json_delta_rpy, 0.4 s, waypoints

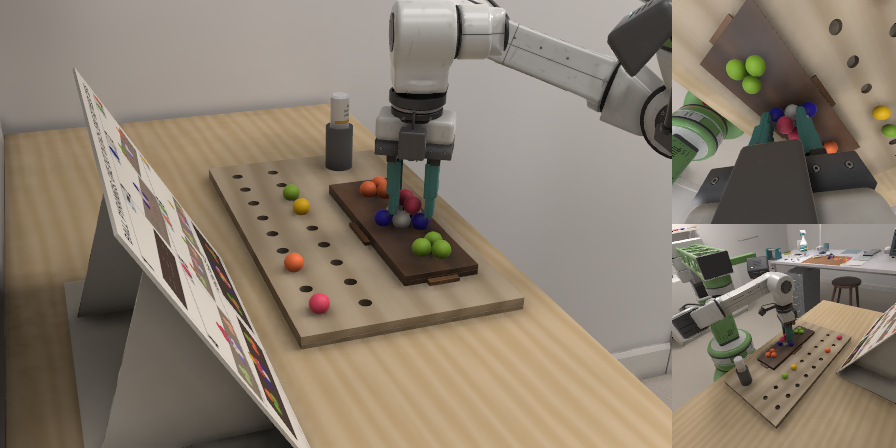R 747 116 62, 0 0 -100, 96 -29 0, 35. Camera 954 1120 532, -10 -89 -44, -99 10 1

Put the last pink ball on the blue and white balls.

{"arm": {"position": {"x": 1.2, "y": 2.0, "z": 14.9}, "rotation": {"roll": -0.1, "pitch": -0.3, "yaw": 0.1}}}
